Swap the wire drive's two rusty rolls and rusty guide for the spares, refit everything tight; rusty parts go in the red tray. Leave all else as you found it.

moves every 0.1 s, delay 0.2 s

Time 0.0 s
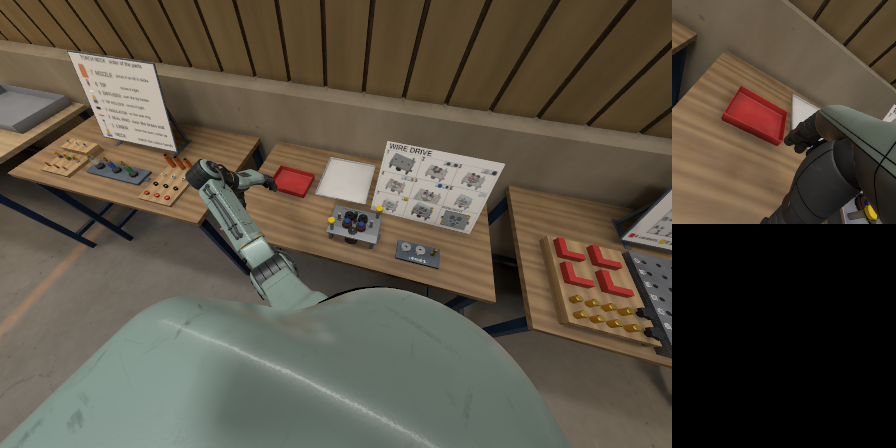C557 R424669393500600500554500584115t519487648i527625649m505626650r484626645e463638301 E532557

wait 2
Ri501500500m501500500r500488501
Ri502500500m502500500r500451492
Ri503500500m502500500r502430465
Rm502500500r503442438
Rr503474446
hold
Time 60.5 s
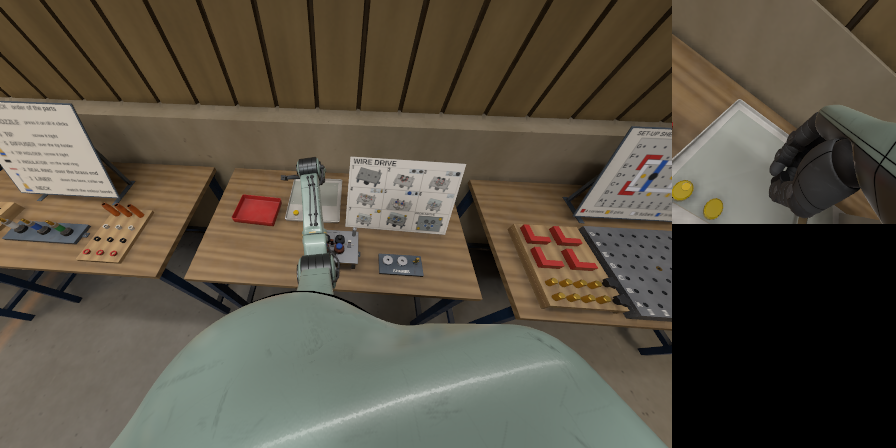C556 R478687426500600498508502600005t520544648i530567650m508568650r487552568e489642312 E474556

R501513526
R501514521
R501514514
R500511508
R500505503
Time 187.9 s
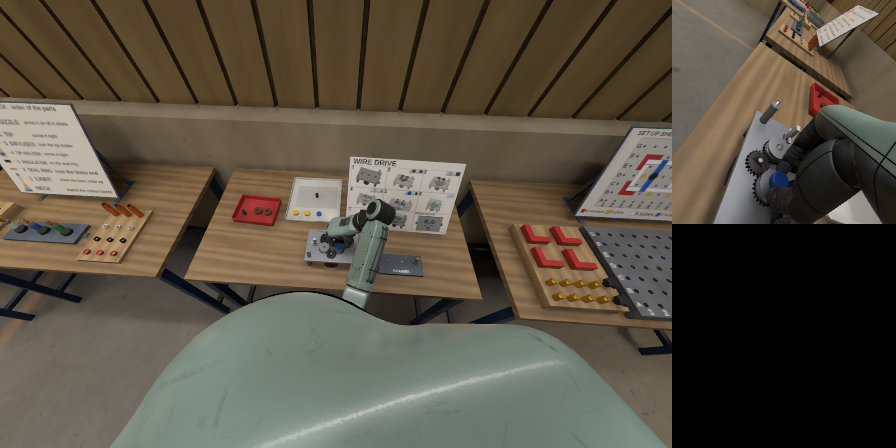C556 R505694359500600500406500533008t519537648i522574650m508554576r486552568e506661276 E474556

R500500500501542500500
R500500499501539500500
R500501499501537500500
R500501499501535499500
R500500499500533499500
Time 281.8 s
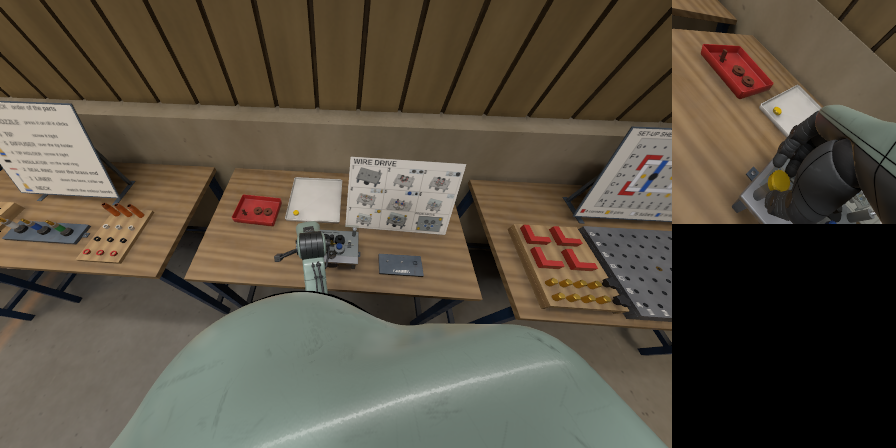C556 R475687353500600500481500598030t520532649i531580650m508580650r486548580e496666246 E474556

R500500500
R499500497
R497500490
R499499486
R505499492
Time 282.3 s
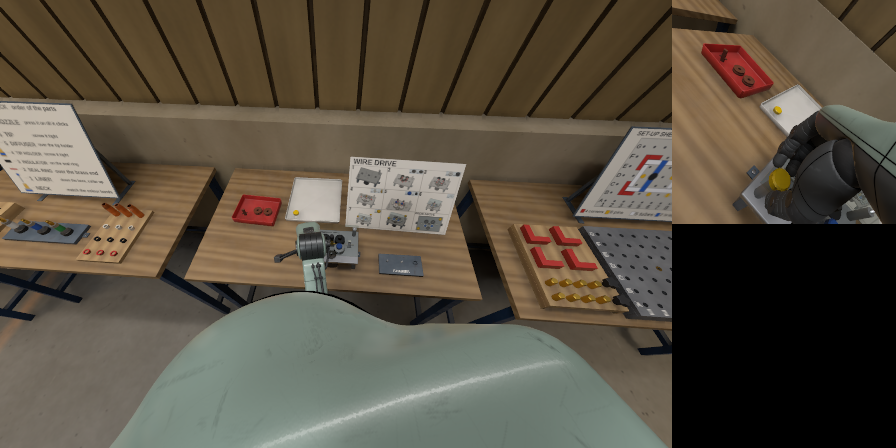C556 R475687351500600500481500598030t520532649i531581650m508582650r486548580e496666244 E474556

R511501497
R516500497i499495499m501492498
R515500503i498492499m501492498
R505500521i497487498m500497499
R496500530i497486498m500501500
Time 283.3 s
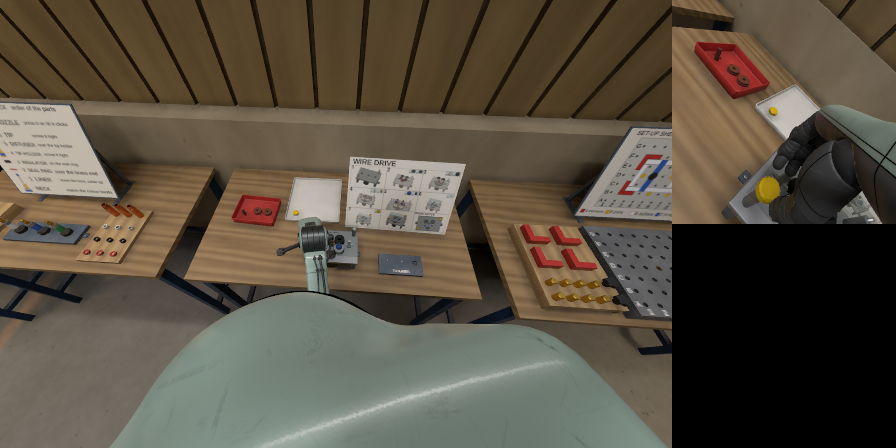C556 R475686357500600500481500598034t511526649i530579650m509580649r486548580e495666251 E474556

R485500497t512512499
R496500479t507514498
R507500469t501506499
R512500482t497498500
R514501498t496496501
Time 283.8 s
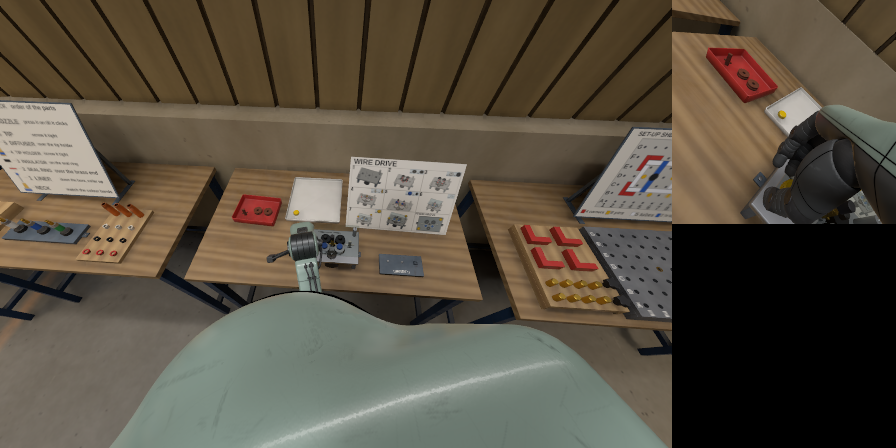C556 R471686348500600501481499598028t524536648i531581650m509586651r486548580e497666243 E474556

R517502504m498487498
R517502502m497485497
R518501497m498486496
R515500502i498494499m499489496
R505501521i497488498m500496499
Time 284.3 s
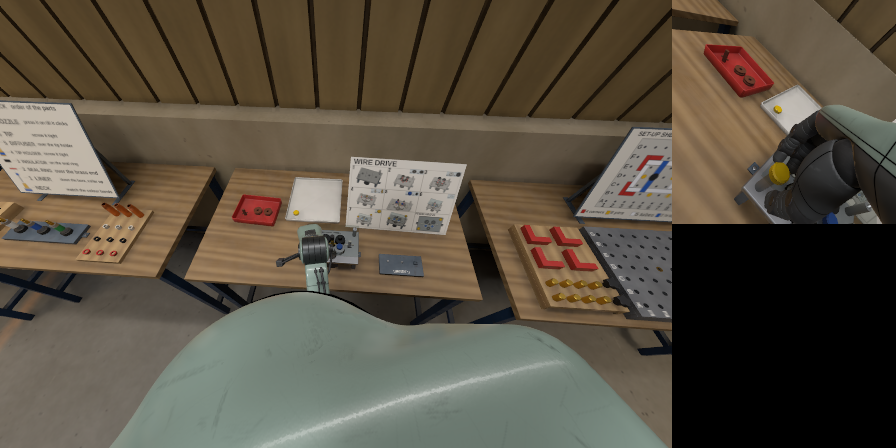C556 R477686349499600501480499598034t520532649i533588651m508582651r486548580e496666242 E474556

R495502531i497486497m501503501
R489501518i499495499m501506502
R487500500i500501500
R485499494t504505499i501503501
R482500496t508506499
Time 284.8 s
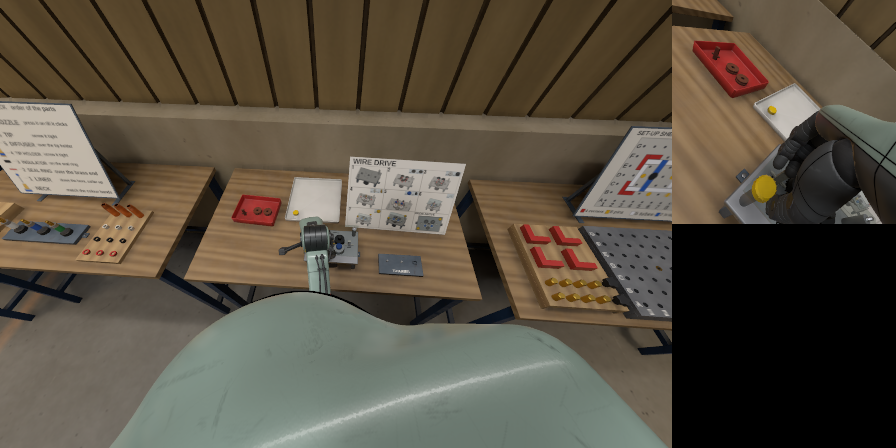C556 R477687357500600499481501598032t514527649i530578649m508579649r486548580e495666251 E474556

R482500501t510509499
R486500501t510512498
R496500492t506514498
R506500486t502510498
R512500491t499501500
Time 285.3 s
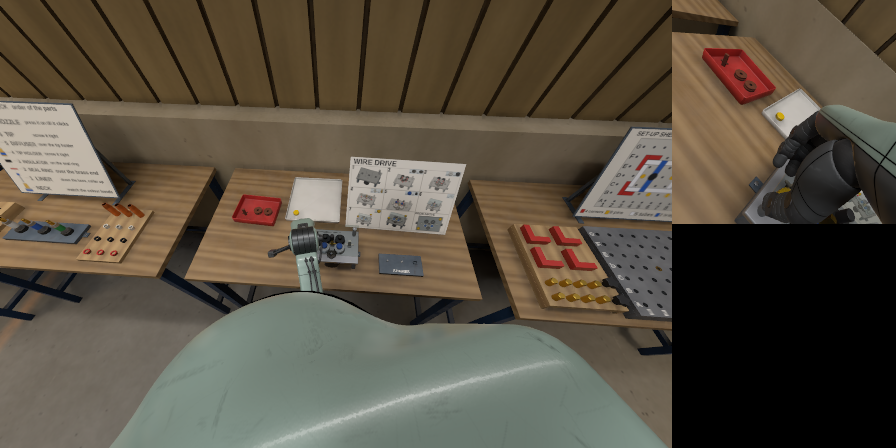C556 R470686355500600500481500598030t523532648i531580650m508580650r486548580e495666250 E474556

R512500499t497496501
R508501502t496495501
R504501502500495500500
R502500501500482500500
R501499500500471500500t499499500
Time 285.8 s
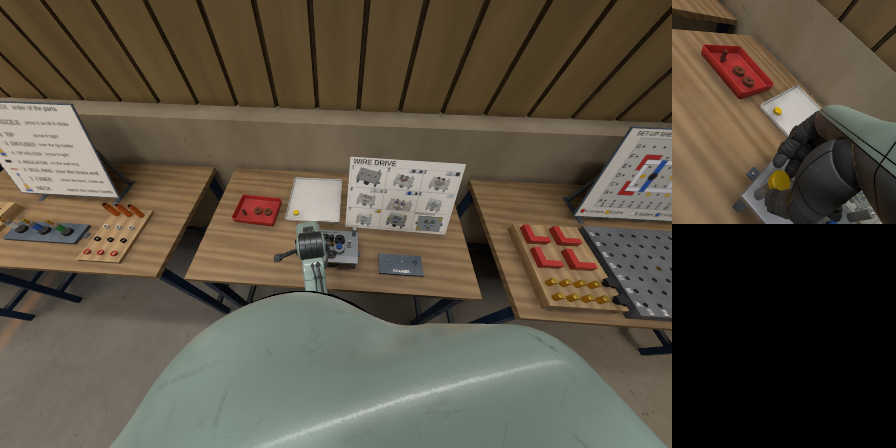C556 R475687353500600500480500598028t520533648i531580650m508580650r486548580e496666246 E474556

R500500500500467500500
R500500501500471500500
R500500501500483500500
hold
hold
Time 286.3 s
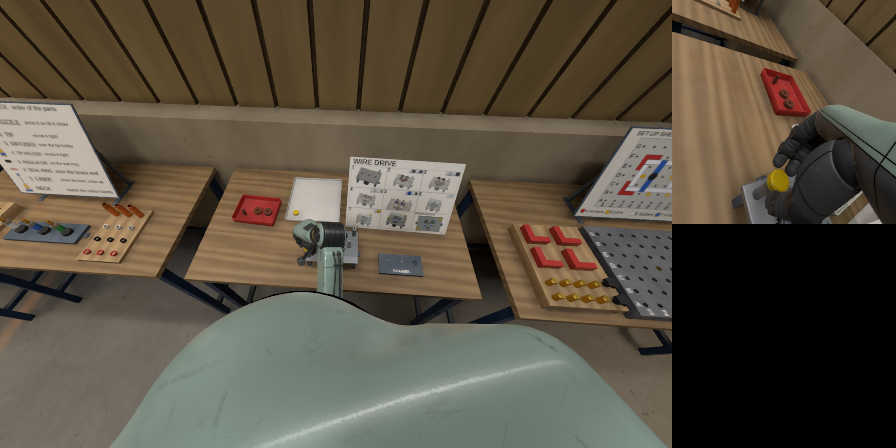C556 R475687353500600501436499576029t519532648i531580650m508580650r486548580e496666254 E474556

hold
hold
Rt500502500i500498500m500498500
Rt500504500i500495500m500495500
Ri500495500
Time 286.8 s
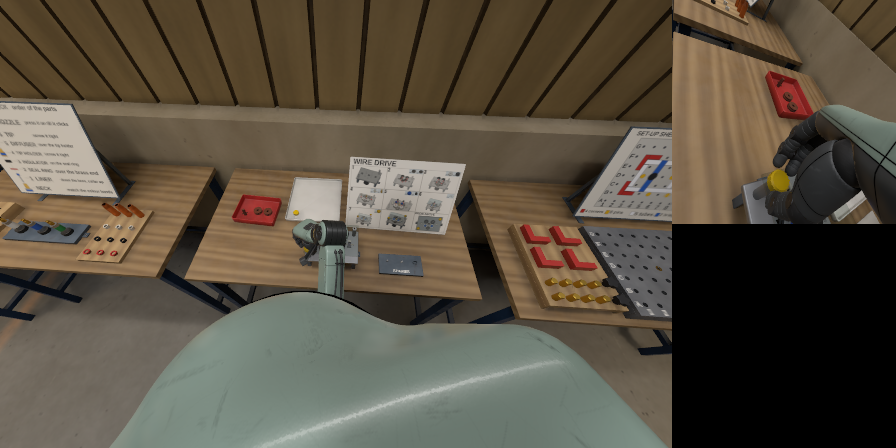C556 R475687353500600500434499575029t519532648i531580650m508580650r486548580e496666255 E474556

Rt500499500i500495500m500495500
Ri500495500m500495500
Ri500499500m500498500
Rt501511498i499495498m500496498r500500499
Rt503527492i498489495m499490494r500500497
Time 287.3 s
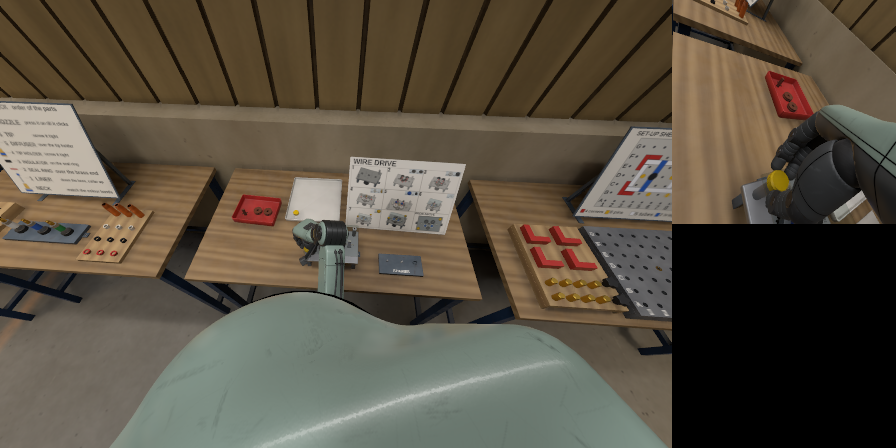C556 R475687353500600501434499575023t519532649i531574650m508574650r486548580e496666255 E474556

Rt504539485i497482493m499483491r500500496
Ri497481493
R500499500500503500500t505537485m499483492r500500497
R500499500500512500500r500500497
R500499500500519500500i496481493r500501497
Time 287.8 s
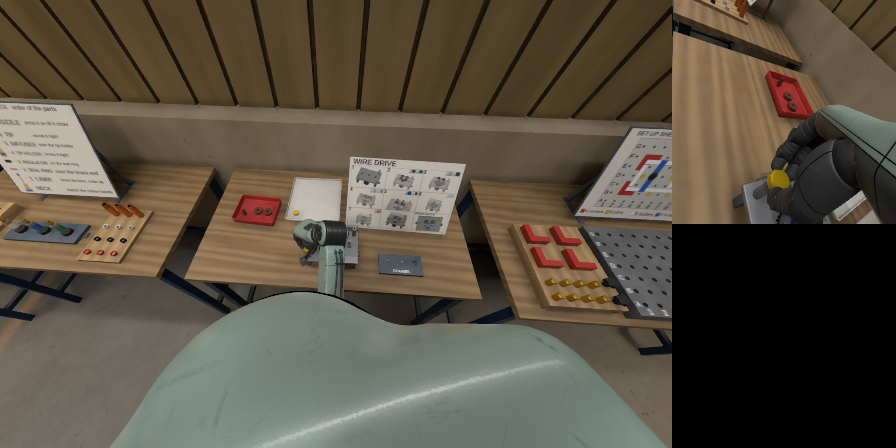C556 R475687353500600500435500576017t519536648i531573649m508573649r486548576e496666255 E474556

R500499500500522500500r500501497
R500499500500523500500
R500499500500523500500i497480492r500501497
R500499500500523500500
R500499500500522499500
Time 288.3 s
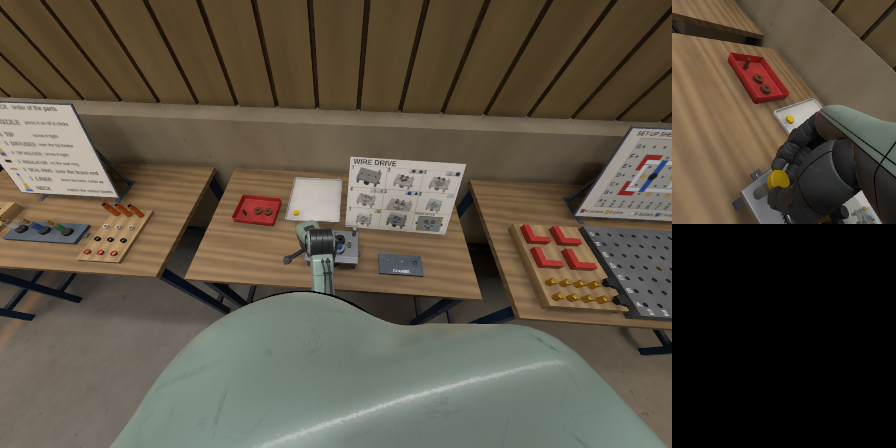C556 R475687353499600500467500594017t519536648i530573650m508572649r486550571e496666249 E474556

R500499500500522499500r500501498
R500499500500523500500
R500499500500523500500
R500499500500523500500
R501499499500523500500
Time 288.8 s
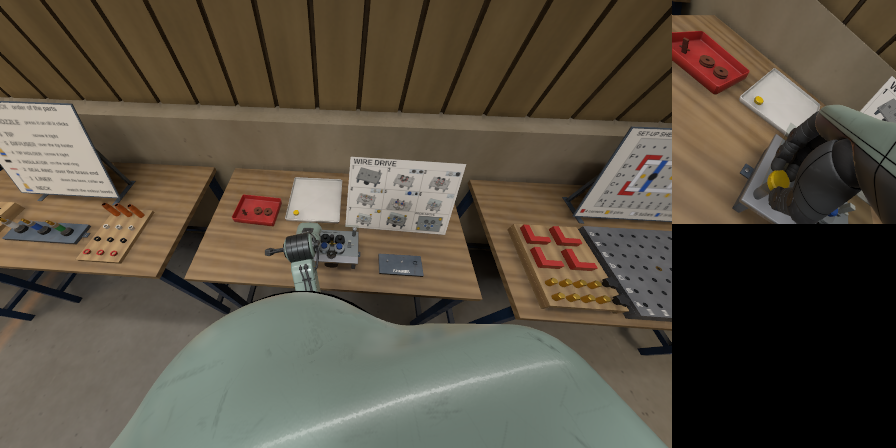C556 R475687353500600500510500599017t517536648i531573649m508573649r486551568e496666246 E474556

R501499499500523499500
R500499499500521499500t509537485m499483492r500501500
R501499499499518500500
R501499499499514500500
Rt512537485
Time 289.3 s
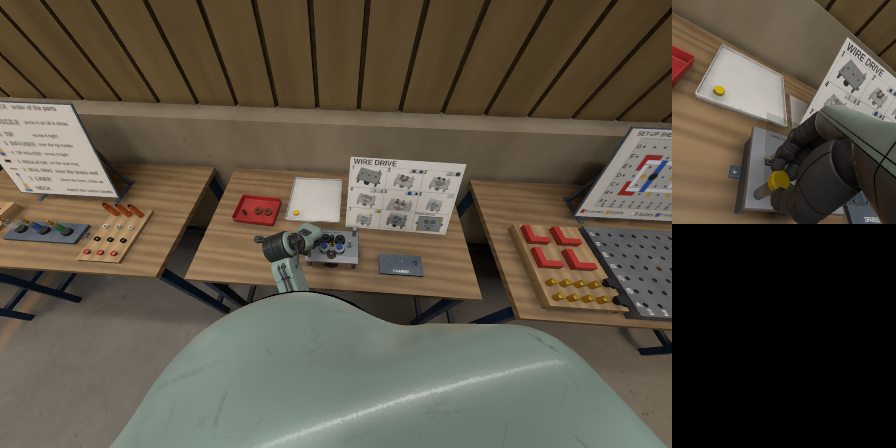C556 R475687352500600501549499587017t515537648i531572649m508573649r486552567e494666251 E474556

hold
hold
R501499499500501500500t508525492i497488496m500488495
R501499499500502500500t502506499i499497499m500497499
R501499499499502500500t499500500i500501500m500501500
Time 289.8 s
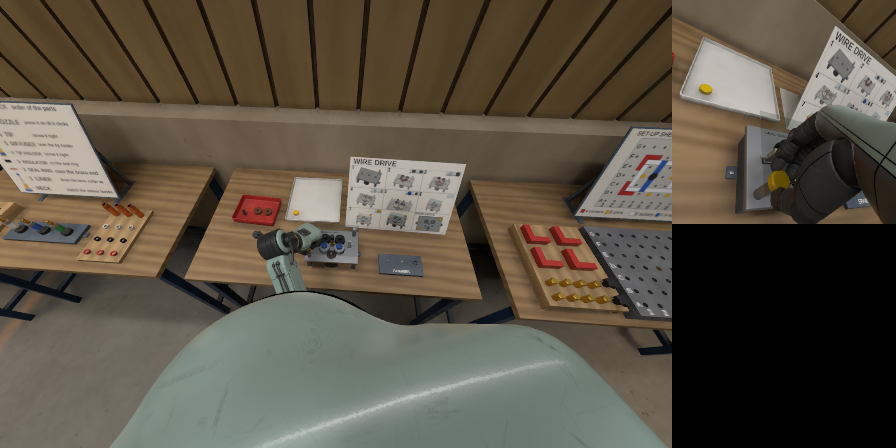C556 R475687353500600501557499582017t515537648i531572649m508573649r486552568e493666253 E474556

R501499499499502500500t500499500
R501499499500502500500
Rt501500500i500500499m500501500
R500499499499501500500t501497500i500503500m500504500
Rt503495500i499506500m500506500r500498504
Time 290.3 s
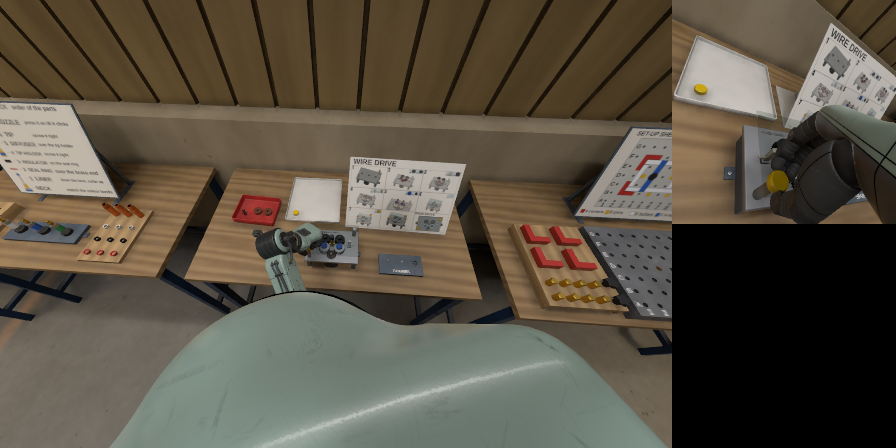C556 R475686353500600501560499580021t514534648i532575650m508575650r486552568e492666254 E474556

R500500500500500500500t503496500i499507500r500497508
Rt503499500i499504500r500497508
Rt502501500i500501500r500499506
R500498500t502501500r500500504
R500492500r500500503
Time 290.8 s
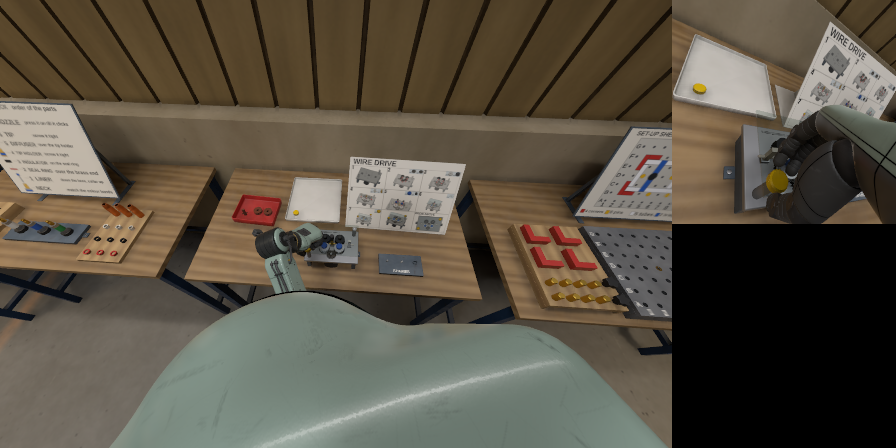C556 R475686352500600500560500580032t518530648i531582650m508581650r486549576e492666255 E474556

R499484502500499500500
R497477509500495500500
R494474519500491500500
R489482533500488500500
R485495545500486500500
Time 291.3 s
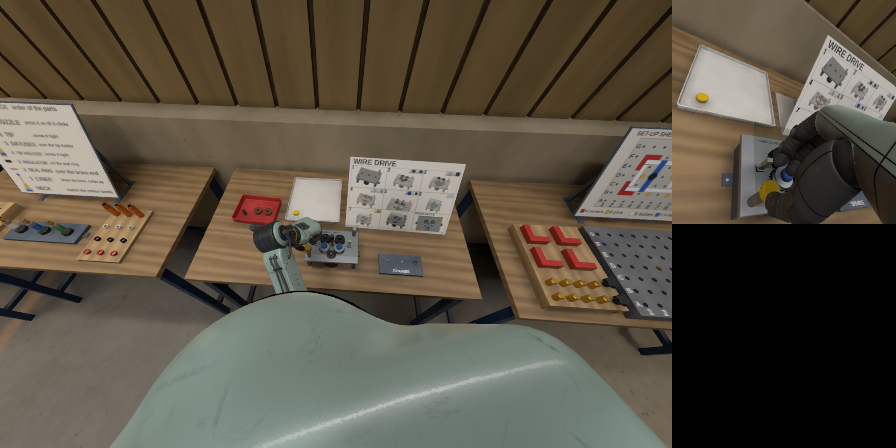C556 R474678355500600500556500583031t519531648i531581650m508581650r486549579e491665258 E474556

R483505550500484500500
R484510550500484500500
R484514549501484501500
R484517548501484501500
R484520546501484501500
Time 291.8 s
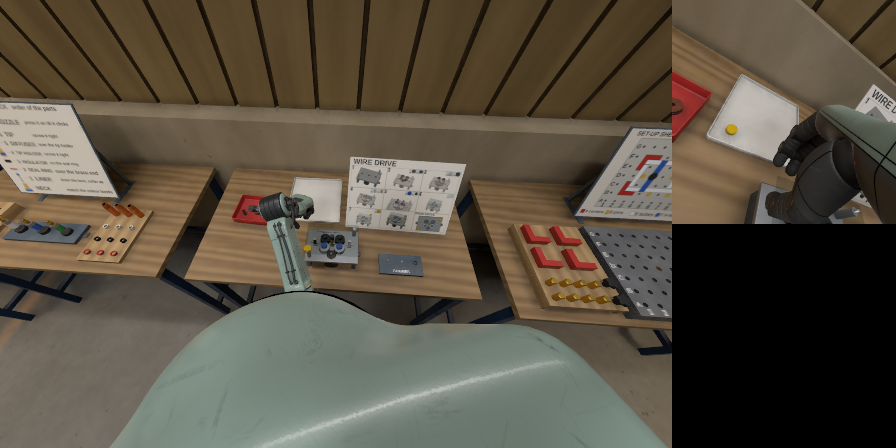C556 R466678380501600499531501595031t519531648i531581650m508581650r486549579e485661276 E474556

R485523546502484501500
R485525544502485501500
R486527541502486501500
R488530536502486501500
R490532530502486501500
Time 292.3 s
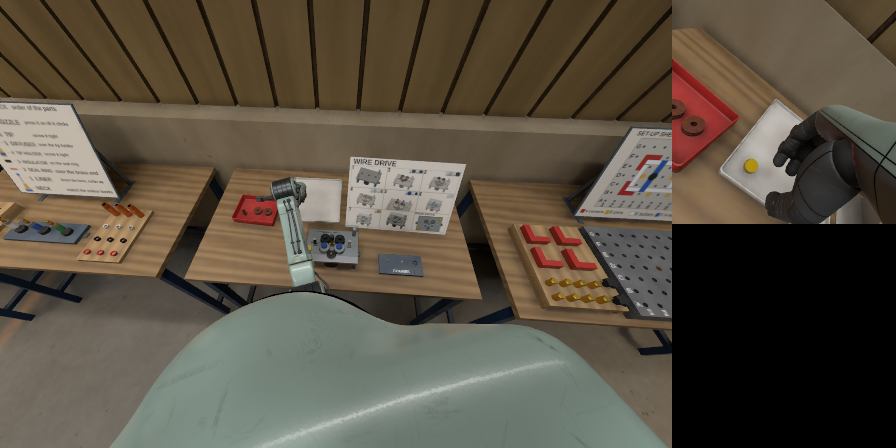C556 R458690405500600498501502600031t519531648i531581650m508581650r486549579e483654293 E474556

R493529521502489501500
R496524512501492501500
R498516504501495500500
hold
R500502499
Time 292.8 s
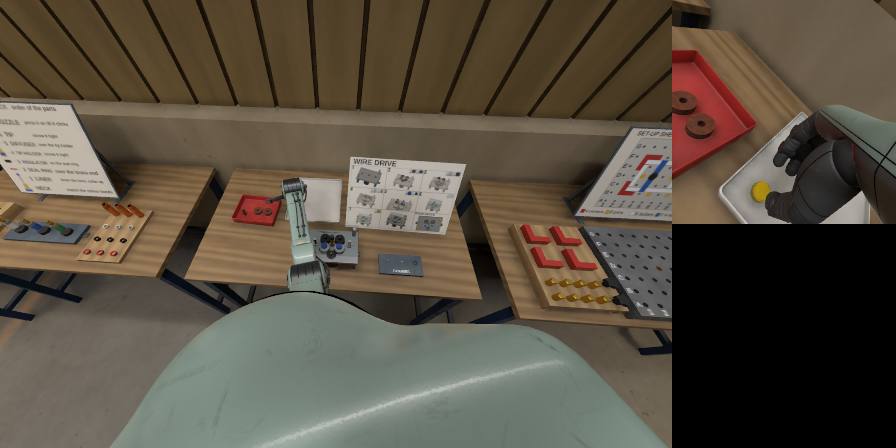C556 R454705418500600499480501598031t519531648i531581650m508581650r486549579e483647305 E474556

hold
hold
hold
R500508499
R500515498
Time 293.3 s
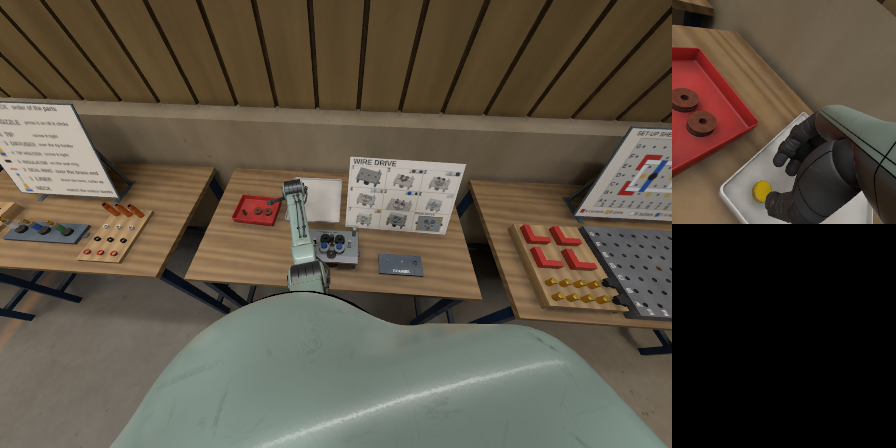C556 R454706418500600500480500598031t519531648i531581650m508581650r486549579e483647305 E474556

R500520498
R499520499
R500517500
R500512500
R500507500
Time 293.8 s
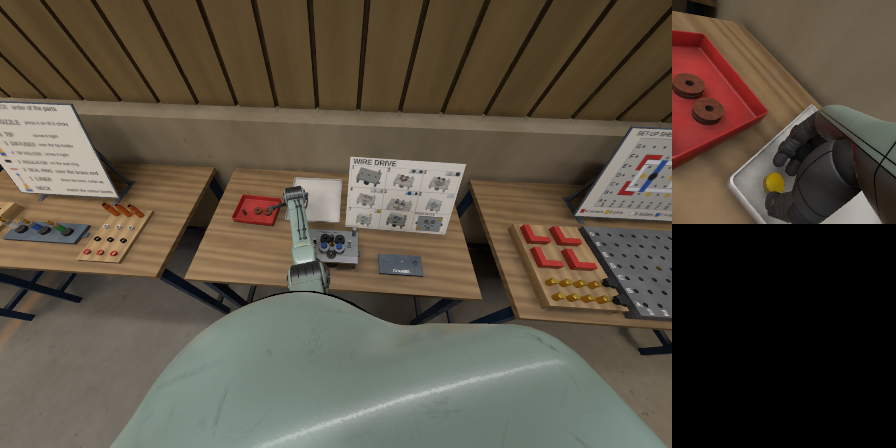C556 R454715417500600500479501598031t519531648i531581650m508581650r486549579e483647305 E474556

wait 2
Rt501502500m500499500
Rt500500501
Rt500503500i500496500m500496500
Rt500504500m500495500
Rt500505500i500496500
Ri500496500m500495500
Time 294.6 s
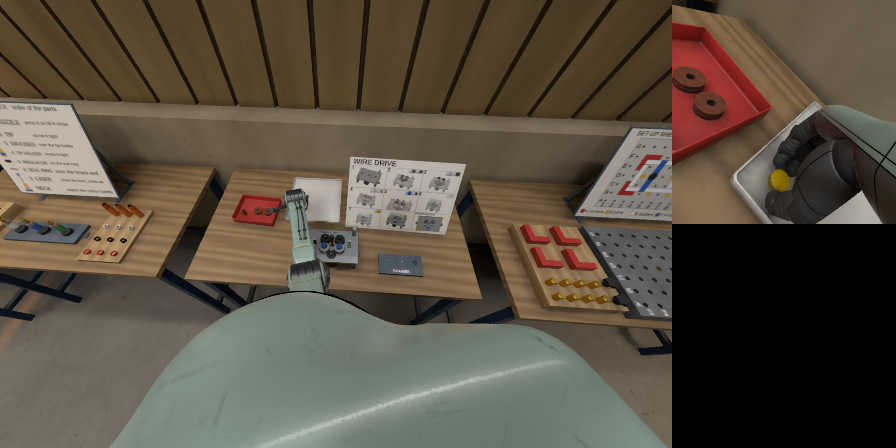C556 R454717417500600500480500598029t519532649i531580650m508580650r486549579e483646306 E474556

Rt500499500i500496500m500495500
Rt500502500i499500500m500499500
Rt501509497i499499499m500498498r500500499
Rt501516496i499496499m500496498r500500496
Rt501517495i499493498m500493497
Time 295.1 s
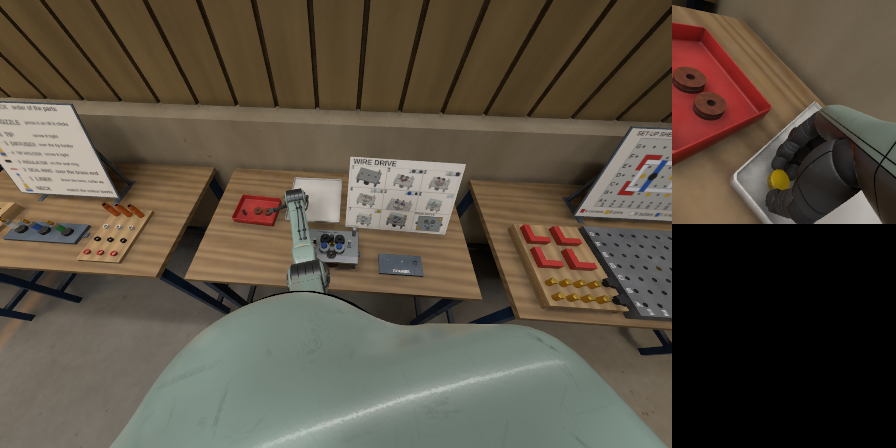C556 R454717418500600500480500598022t519534649i531575650m508574650r486549579e483646306 E474556

Ri499492498r500500496
Rm500492497r500500497
Rr500501497
Rr500501497
R500498500
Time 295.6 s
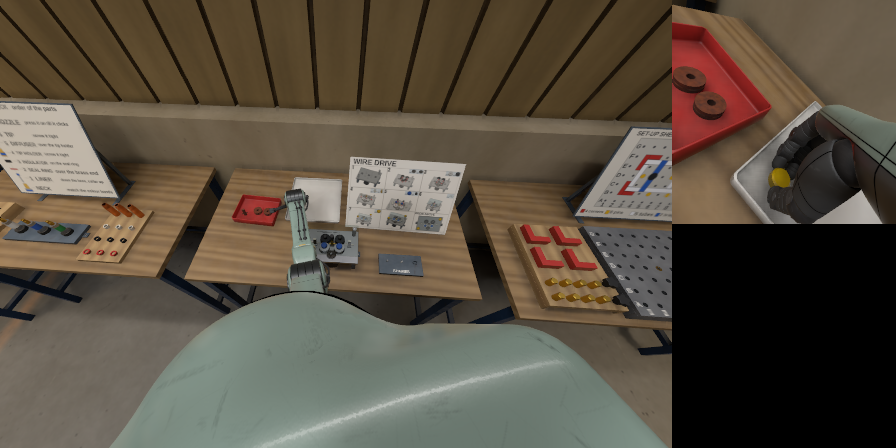C556 R454717417500600500480500598019t519538648i531576650m508575650r486549574e483646306 E474556

R500492500r500501497
R502483499500499500500
R509473494500495500500r500501497
R519466489500490500500
R529465484500487500500
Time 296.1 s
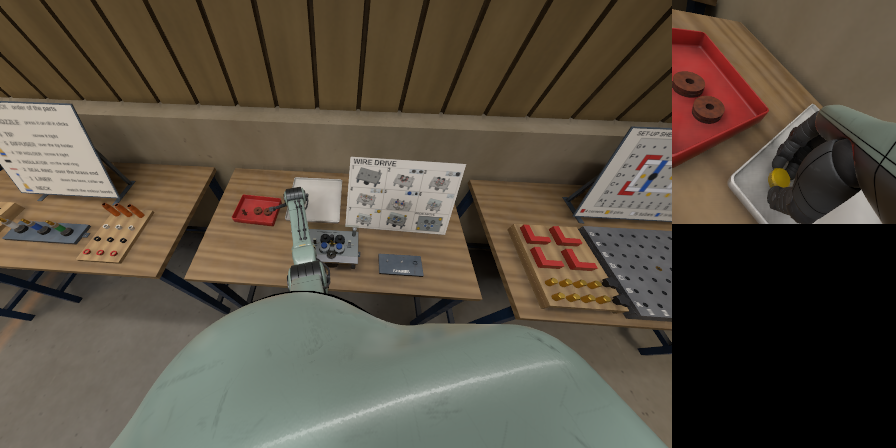C556 R454713417500600500479500598019t519537648i531576650m508575650r486550570e483647305 E474556

R535467479499486501500
R539470477499486501500
R540472477499485500500
R541474476499485500500
R542476475498485500500
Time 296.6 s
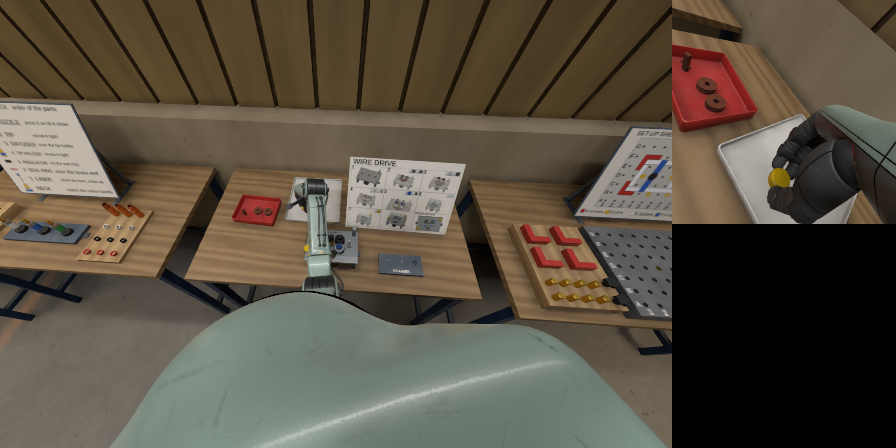C556 R472694406500600501455499589019t519538648i531576650m508575650r486551568e495653296 E474556

R543477475498485500500
R543478475499485500500
R544480475499485500500
R545482474498486500500
R546485474498486499500
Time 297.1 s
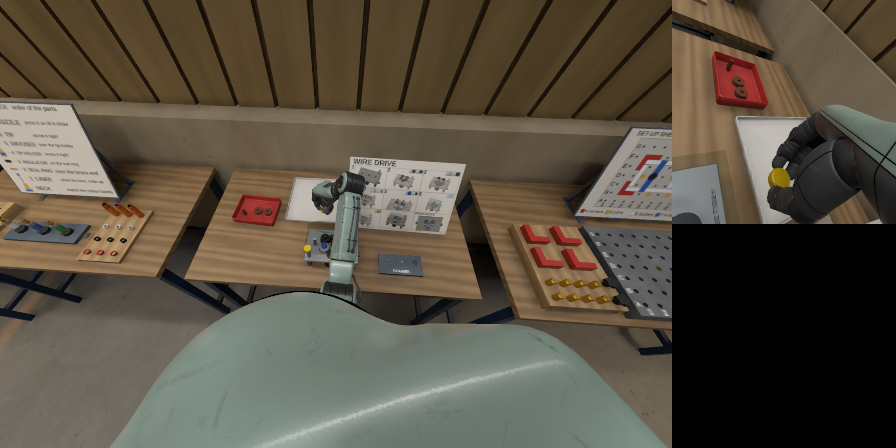C556 R492682394500600501434499575019t519538648i531576650m508575650r486551568e503654294 E474556

R545490474499485499500
R540500476499486500500
R532510481498489500500
R519515489498493500500
R507516497499496500500
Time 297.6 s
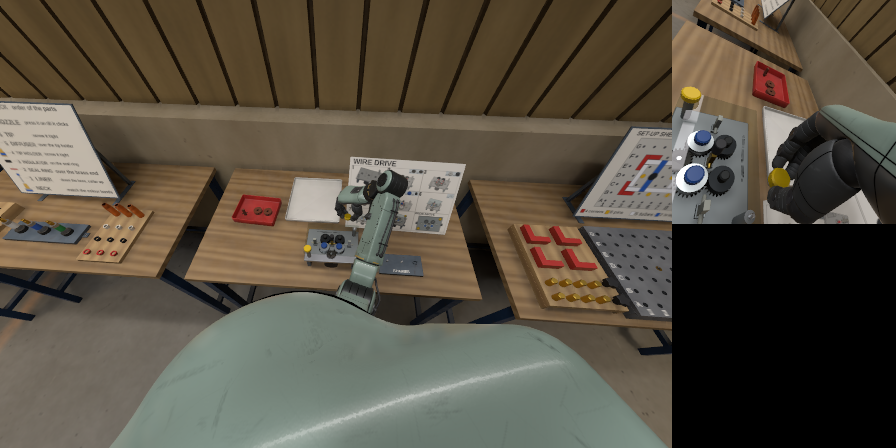C556 R517677379500600501415499553019t519538648i531576650m508575650r486551568e516653293 E474556

R501510500
hold
hold
R500500500
hold
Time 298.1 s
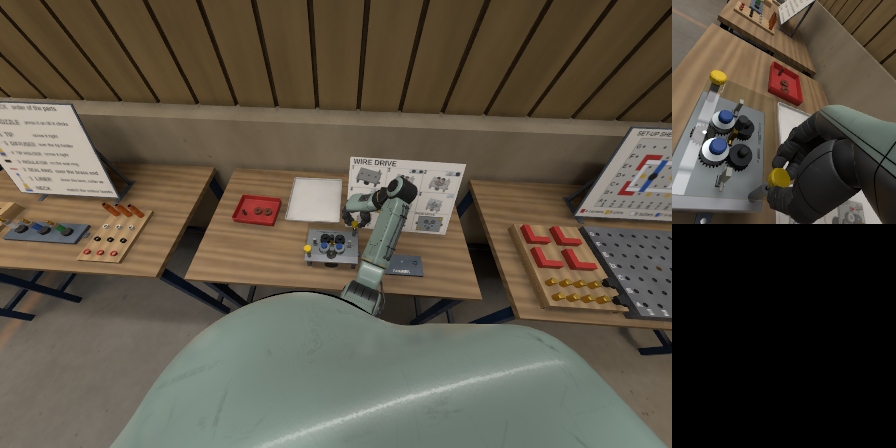C556 R521682377500600500413500548019t519538648i531576650m508575650r486551568e517653293 E474556

R500502500500494500500
R501505500500482500500
R501507500500479500500
R501509500500488500500
R501508500500502500500
